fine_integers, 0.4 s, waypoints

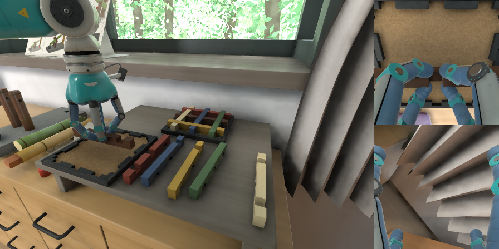R 456 -246 180, 78 18 -59, 20 -98 -4, 126, tips 0 -73 123, 72 0 123, 0 72 123, -72 0 123. L 431 290 136, 0 0 -100, 65 -76 0, 17, tips 0 14 122, 14 0 122, 0 -16 122, -16 0 122. Base. Camera 167 26 316, 86 26 -44, 29 -96 0
45629,-24553,17964,-26880,-2397,-13514,12610,0,-7259,12320,7241,0,12326,0,7242,12326,-7240,0,12327,43052,28995,13579,29454,10822,44,1682,0,1375,12181,1423,0,12198,0,-1647,12217,-1596,0,12197,0,0,0

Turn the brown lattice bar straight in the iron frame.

45603,-24554,17926,-26789,-2497,-13571,12610,0,-7253,12323,7235,0,12329,0,7235,12329,-7235,0,12329,43102,28804,12623,29448,10843,37,216,0,-568,10935,-1362,0,10264,0,1213,10280,1162,0,10298,0,1,-5
